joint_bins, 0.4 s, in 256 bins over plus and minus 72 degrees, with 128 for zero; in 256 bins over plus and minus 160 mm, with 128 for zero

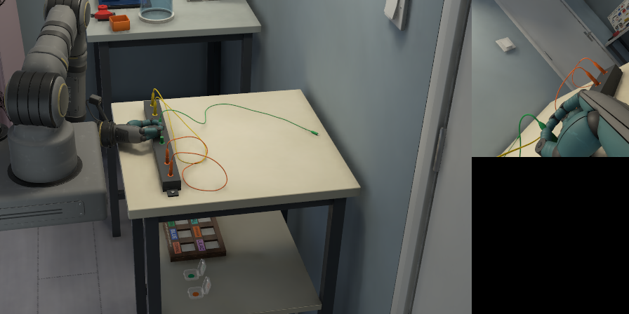R joints -73 65 4 119 92 -98 91, 329 223 47, 94 34 2, 33 -94 10, 0, tips 16 33 90, 16 44 92, 5 37 53. Torso joints 530. Base. Camera 131 -1402 965, 19 83 -52, 98 -21 3

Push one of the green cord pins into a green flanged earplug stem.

128 129 128 127 128 128 129 0 128 128 128 128 128 128 128 128 128 128 128 128 128
